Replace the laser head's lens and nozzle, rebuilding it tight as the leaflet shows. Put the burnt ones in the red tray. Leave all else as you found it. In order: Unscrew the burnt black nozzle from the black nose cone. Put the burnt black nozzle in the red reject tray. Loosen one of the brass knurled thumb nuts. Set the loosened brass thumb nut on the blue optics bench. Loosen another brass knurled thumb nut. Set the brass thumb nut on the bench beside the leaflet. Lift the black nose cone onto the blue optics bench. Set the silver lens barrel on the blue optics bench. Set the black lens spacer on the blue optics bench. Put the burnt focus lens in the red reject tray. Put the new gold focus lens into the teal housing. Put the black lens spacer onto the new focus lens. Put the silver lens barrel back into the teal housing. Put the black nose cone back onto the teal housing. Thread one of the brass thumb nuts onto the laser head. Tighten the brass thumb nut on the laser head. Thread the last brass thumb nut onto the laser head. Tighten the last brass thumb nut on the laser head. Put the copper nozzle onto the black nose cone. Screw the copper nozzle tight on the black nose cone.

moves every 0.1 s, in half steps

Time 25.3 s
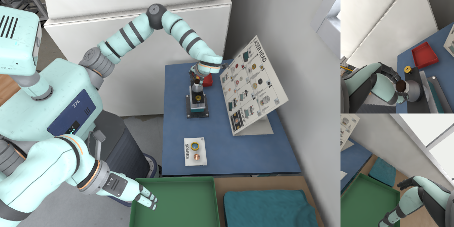C554 R466613271500600500591500459080t513490603i518589604m503590605e390576229 L515651400500600500538500408035t513485604i518437606m503437605e477585428

L498496501502610501500
L498496499500608500500
L498496499498606499500
L498496501500608500500
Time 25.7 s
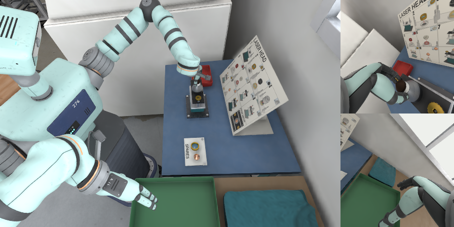C554 R466613271500600500591500459080t513490603i518589604m503590605e390576229 L515651400500600500457500410035t513485604i518437606m503437605e470582437

L498498501500608500500
L498498499498608499500
L498496499498608499500
L498496501498608499500
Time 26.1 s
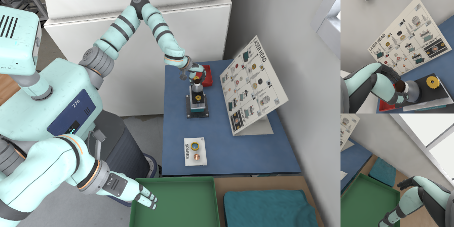C554 R466613271500600500591500459080t513490603i518589604m503590605e390576229 L515651400499600501404500471035t513485604i518437606m503437605e457586453

L497496503498608499500
L498496501498600499500
L499496502496560499500
L501494502496520499500
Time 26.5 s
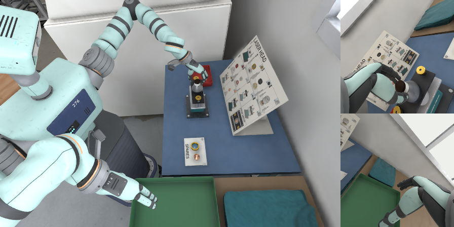C554 R466613271500600500591500459080t513490603i518589604m503590605e390576229 L515651400501600501404500529035t513485604i518437606m503437605e446590462

L500496500
hold
Lt500496500i500504499m500502500
Lt500494500i500507499m500504500
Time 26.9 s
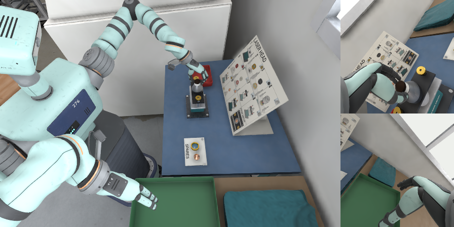C554 R466613271500600500591500459080t513490603i518589604m503590605e390576229 L515651400500600500404500529032t513483605i518439605m503438605e446590462

L498498501499498502500i500506500m500504500
Lt500495500i500504500m500504500
L498496499500498500500t500496500i500499500m500504500
L498496499500496500500t500501500m500504500
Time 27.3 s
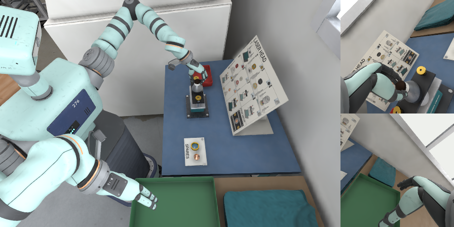C554 R466613271500600500591500459080t513490603i518589604m503590605e390576229 L515651400500600500404500528024t513479605i518442605m503443605e446590462

L498496499500496500500m500504500
L498496499500494500500t501493498i500505499m500501499
L498498499500484500500t501487497i500508499m500501499
L498498499500462500500t501491498i500505499
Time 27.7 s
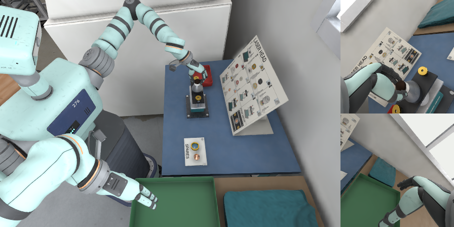C554 R466613271500600500591500459080t513490603i518589604m503590605e390576229 L516651400499600500402499518023t512478604i518443605m503444605e447590462

L498496499500436500500t501490498i500505499m500502499
L499496498502412501500t502489497i499506498m500503499
L499496498502398501500t502488497i499508498e571476436
L498496499502392499500t503486497i499509498m500504499
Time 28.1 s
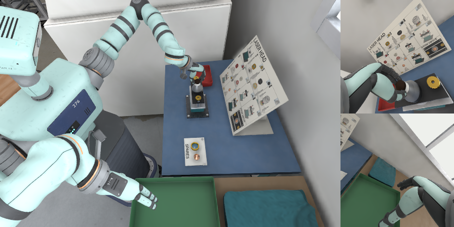C554 R466613271500600500591500459080t513490603i518589604m503590605e390576229 L516651400499600499412499452022t511478604i518443605m503444604e457586454

L500496500502390499500t503485496i499510497
L498496499502388501500t503483495
L498496499502388501500e557484418
L498496499502390501500
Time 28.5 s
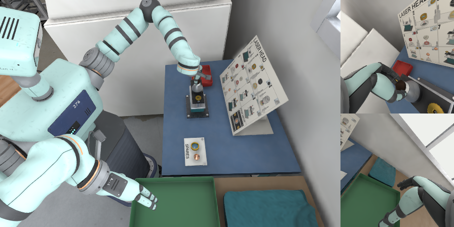C554 R466613271500600500591500459080t513490603i518589604m503590605e390576229 L516651400500600499477499403021t511478604i517443605m503445605e470582438

L498496501502390501500
L498496501502390501500
L498496501502390501500
L498496501500390500500
